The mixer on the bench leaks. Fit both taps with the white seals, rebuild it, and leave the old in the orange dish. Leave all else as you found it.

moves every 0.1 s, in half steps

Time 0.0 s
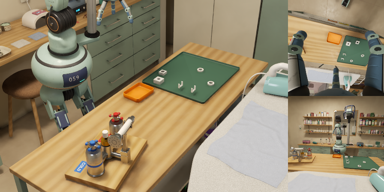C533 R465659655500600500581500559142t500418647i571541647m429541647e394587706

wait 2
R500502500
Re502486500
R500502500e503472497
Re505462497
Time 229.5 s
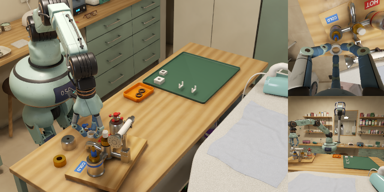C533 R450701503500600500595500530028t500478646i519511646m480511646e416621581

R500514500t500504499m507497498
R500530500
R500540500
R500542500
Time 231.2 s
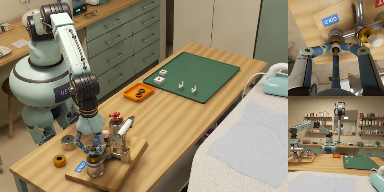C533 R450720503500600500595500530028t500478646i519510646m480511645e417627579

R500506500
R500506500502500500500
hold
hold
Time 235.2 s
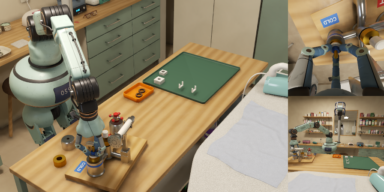C533 R450722503500600500595500530027t500477647i518511646m483510645e417629578

R500500500t500486500i513507501m487508501
Rt500496500i505502500m493504501
Rt500502500i499500500m500500501
R500498500i497499500m503498500
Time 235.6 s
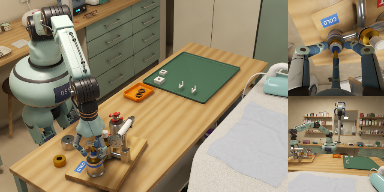C533 R450722503500600500595500530044t500470647i526515647m473515647e417629578

hold
R500496500i499499500
R500482500
R500464500
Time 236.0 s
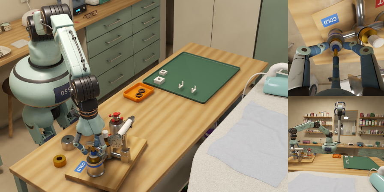C533 R450719503500600500595500530041t500472646i524514647m475514647e417628578

R498442500498498500500
R498432500t500494500i505503500m495503500
R495440503500498500500t500491500i508504500m493504500
R489464507502496500500i507504500m493504500
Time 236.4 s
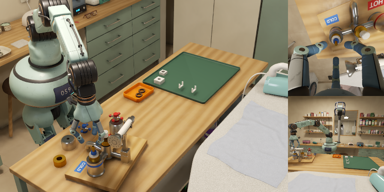C533 R449706503500600499595500532052t500465647i529517647m471517647e416622581

R474492512500496500500
R458520522500496500500
R439538530500494500500
R428548534500492500500
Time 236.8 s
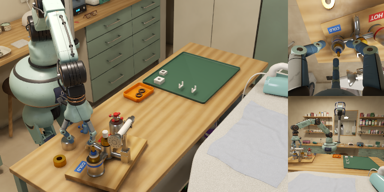C533 R438712508500600499593500536058t500463647i532518647m468518647e412615584

R422552538500492502500
R425552539500492502500
R425554539500492500500
R428556536500492500500
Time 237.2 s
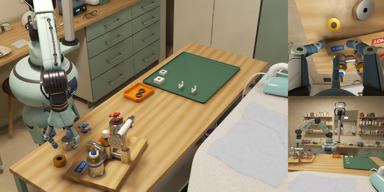C533 R422723517500600499591500541058t500463647i532518647m468518647e405609586

R441564528502492502500
R457570520502492502500
R478562511500494500500
R493542504
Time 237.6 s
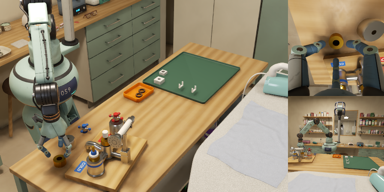C533 R414737521500600500589500546058t500463647i532518647m468518647e402612582

R498520502
R500506500
hold
hold
R500518500500498500500
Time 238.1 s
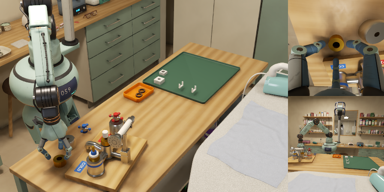C533 R414738521500600500589500546058t500463647i532518647m468518647e402614581

R500536500
R502542500
R502536500
R500522500
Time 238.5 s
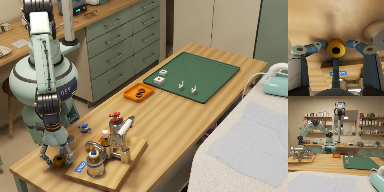C533 R414746521500600500588500547058t500463647i532518647m468518647e403619578

hold
hold
Rt500505500i495497500m505497500
hold
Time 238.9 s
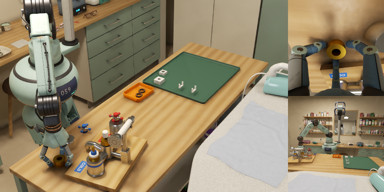C533 R414747521500600500588500547057t500464647i531518647m468518647e403619578

Rt500505500i495497500
Rt500505500i495497500m505497500
Rt500505500i495497500m505497500
Rt500499500i499500500m505497500
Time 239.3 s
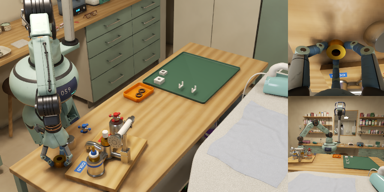C533 R414747521500600500589500547044t500469647i526515648m475515647e403619578

Rt500501500i497498499m502499500
Rt500506498i492495497m506497497
Rt500511497i487492495m511494495
Rt500513495i484491493m514492493
Rt500512496m514492494
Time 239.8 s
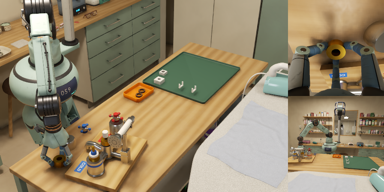C533 R414747521500600500589500547042t500470646i525515647m476514646e403619578

hold
Ri485490494m513493495
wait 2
R500480500
R500458500
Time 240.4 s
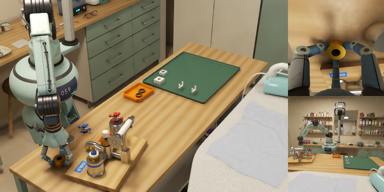C533 R414746521500600500588500547042t500470646i525515647m476514646e403618579

R502434500
R507414496500500502500
R528414488
R550424477
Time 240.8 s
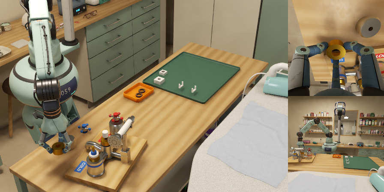C533 R416729519500600500589501547042t500470646i525515647m476514646e403610585

R566436467
R577444460
R579448460
R579448460i486489494
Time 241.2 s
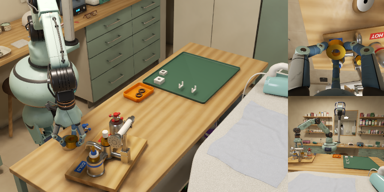C533 R432716511499600500589501546042t500470646i525515647m476514646e409612585

R578450462
R572454466
R554470474
R537488482
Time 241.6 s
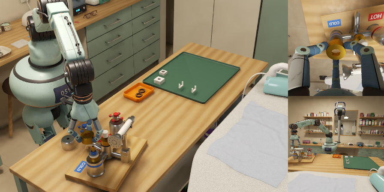C533 R447707504499600500589501546042t500470646i526514647m476514646e415620582

R518518490
R507542494
R502552498
R500552500
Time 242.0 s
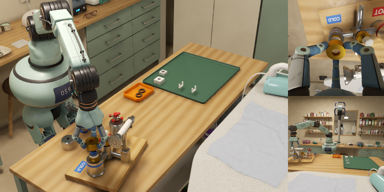C533 R450714503499600500589501546042t500470646i526514647m476514646e417626579

R500544500
R500534500
R500520500
hold
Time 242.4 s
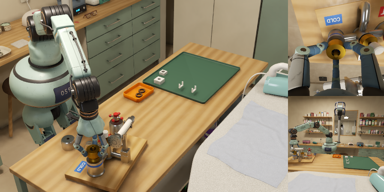C533 R450722503499600500589500546042t500470646i526514647m476514646e418629578

hold
hold
R500502500
R500506500
R500508500
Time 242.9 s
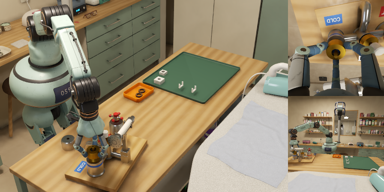C533 R450722503500600500589500546042t500470646i526514647m476514646e418629578

R500510500
R500510500500502498500
R500510500
R500506500500500500500
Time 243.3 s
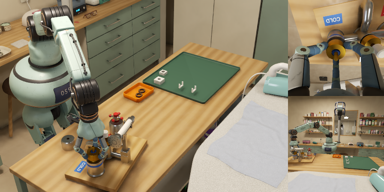C533 R450724503500600500589500546042t500470646i526515647m476514646e418630578

hold
hold
R498502500500516500500
R498500500500536500500
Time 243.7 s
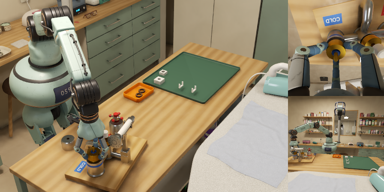C533 R450725503500600500591500542042t500470646i526514647m476514646e418630577

R498500500500566500500
R498500500500594500500
R498500500500608500500
R500500502500606500500
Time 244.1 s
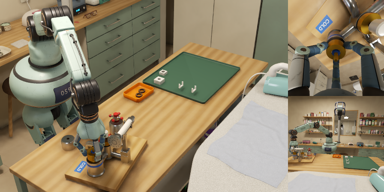C533 R450725503500600500600500490042t500470646i526514647m476514646e418630578

R500500502502598500500
R500500502502584500500
R500500502500550500500
hold
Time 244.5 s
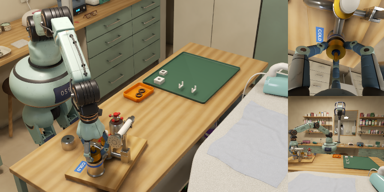C533 R450725503500600500570500429042t500470646i526514647m476514646e418630577

Rm512491495
hold
Rt500509497i489492496m509493496
R500500502500496500500t500503499i496497499m503498499
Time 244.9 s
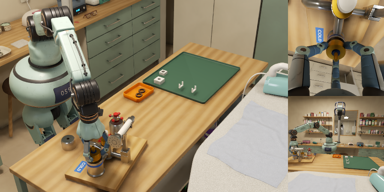C533 R450725503500600500570500428042t500470646i525515647m476514646e418630577

R500500502500492500500t500499500i501500500m499501500
R500500502500482500500t500497500i503501500m498502500
R500500502500464500500t500495500i505502500m497503500
R500500500500434500500t500494500i505502500m495504500
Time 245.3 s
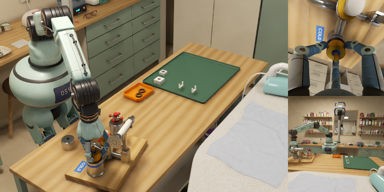C533 R450725503500600500580500440048t500467646i528516647m473515647e418630578

R500500500500406500500t500497500m495504500
R500500500500392500500i501501500m497502500
R500500500500392500500t500505500i495497500m504497500
R500500500500392500500m504497500
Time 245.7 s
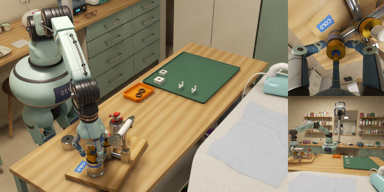C533 R450725503500600500599500511055t500465646i530518647m469518647e418630578

R500500500500406500500t500505500m504497500
R500500500500454500500t500505500i495497499m505497500
R500500500500512500500t500505500i499499499
R500500500500562500500t500501500i498499499m501500500
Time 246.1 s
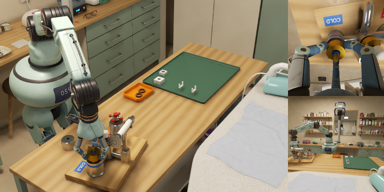C533 R450725503500600500590500544045t500470647i527515647m474515647e418630578

R500500500500594500500t500504499i493497498m505497498
R500500500500606500500t500508497i487493495m510493495
R500500500500610500500t500511496i483492494m514491494
R500500500500610500500
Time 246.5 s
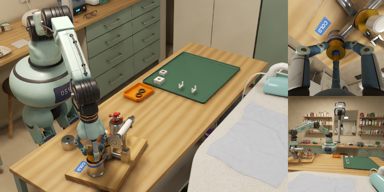C533 R450725503500600500595500470043t500471646i526514646m475515646e418630578

R500498500500602500500t500508497i488494496m510494496
R500498500500560500500t500502499i496498499m503498499
R500498500500516500500t500499500i501500500m499501500
R500498500500486500500t500497500i503502500m497502500
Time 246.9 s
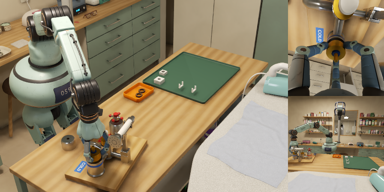C533 R450725503500600500571500430044t500470646i526514647m474515646e418630578

R500500500500464500500t500495500i505503500m496503500
R500500500500432500500
R500500500500406500500m498501500
R500500500500394500500i501501500
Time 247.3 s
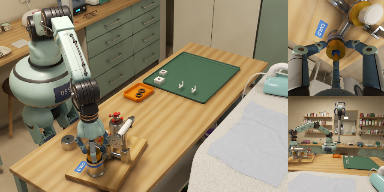C533 R450724503500600500596500471054t500465646i531517647m470518647e418630578

R500500500500392500500t500505500i495498500m504497500
R500500500500392500500t500505500
R500500500500406500500
R500502500500456500500t500505500i495497500m504498500
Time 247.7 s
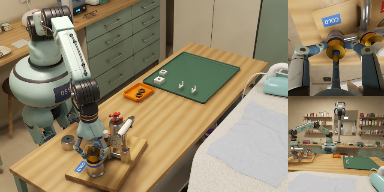C533 R450724503500600500589500546046t500469647i527516647m473515647e418630578

R500502500500512500500t500501500i499499500m501500500
R500500500500562500500t500504499i494496498m506497498
R500500500500594500500t500508497i488494495m511493496
R500500500500608500500t500511496i484493494m514491494
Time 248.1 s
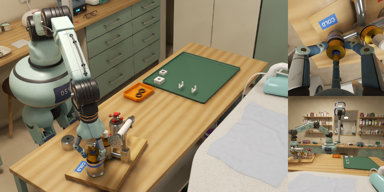C533 R450725503500600500599500511043t500470647i526514647m474515646e418630578

R500500500500610500500
R500500500500608500500
R500500500500602500500t500508497i489495496m510494496
R500500500500562500500t500503499i496498499m503498499
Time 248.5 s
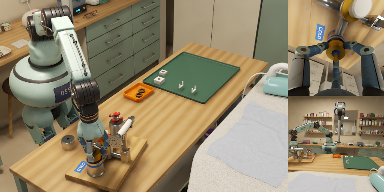C533 R450725503500600500582500443042t500471646i525514646m475515646e418630578

R500498500500516500500t500499500i501500500m499501500
R500498500500486500500t500497500i503502500m497502500
R500500500500464500500t500495500i504502500m496502500
R500500500500432500500m497502500
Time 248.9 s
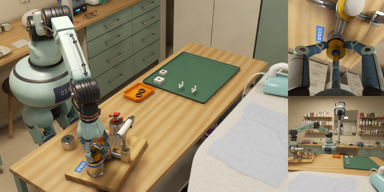C533 R450725503500600500577500436047t500469646i527515647m472516646e418630578

R500500500500406500500i503502500
R500500500500396500500
R500500500500390500500t500504500i495498500m504498500
R500500500500392500500i495498500
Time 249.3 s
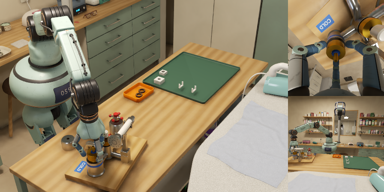C533 R450725503500600500599500511053t500466646i530517647m470517646e418630578

R500500500500404500500t500504500
R500500500500456500500t500504500i495498500m504497500
R500500500500512500500t500499500i499499500m500499500
R500500500500562500500t500504499i494496498m505497498
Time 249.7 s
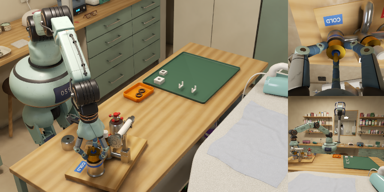C533 R450725503500600500588500548045t500469647i526515647m474516647e418630578

R500502500500596500500t500508497i489494495m510494496
R500500500500608500500t500511496i485492493m514492494
R500500500500608500500i485493494m513492495
R500500500500610500500i486493495
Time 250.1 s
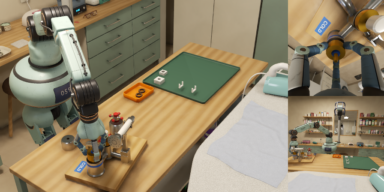C533 R450725503500600500596500471042t500470646i525514646m475515646e418630578

R500500500500604500500t500507498i490495496m509494497
R500500500500562500500t500502499i496498499m503498499
R500498500500516500500t500499500i501500500m499501500
R500498500500486500500t500497500i503501500m497502500
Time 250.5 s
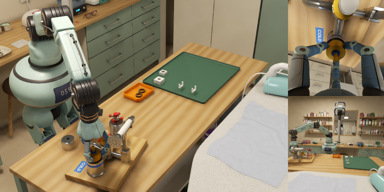C533 R450725503500600500572500430044t500469646i526514646m474515646e418630578

R500500500500464500500t500496500i503502500m497502500
R498500500500434500500t500497500
R498500500500406500500i503502500m498501500
R500500500500392500500
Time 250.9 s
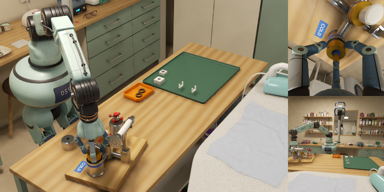C533 R450725503500600500596500470051t500466646i529516646m471517646e418629578

R500500500500392500500t500503500i496498500m503497500
R500500500500394500500i496498500m503498500
R500500500500406500500t500503500i496498500m503498500
R500500500500454500500t500503500i496498500m504498500
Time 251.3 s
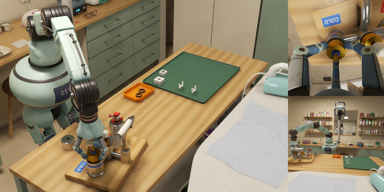C533 R450725503500600500589500546046t500469646i527515647m473516646e418630578

R500500500500512500500t500503501i499500500m499500500
R500500500500562502500t500503501i501500500
R500500500500594502500t500502499i494498498m504497498
R502502500500606500500t500506498i488494496m511494497
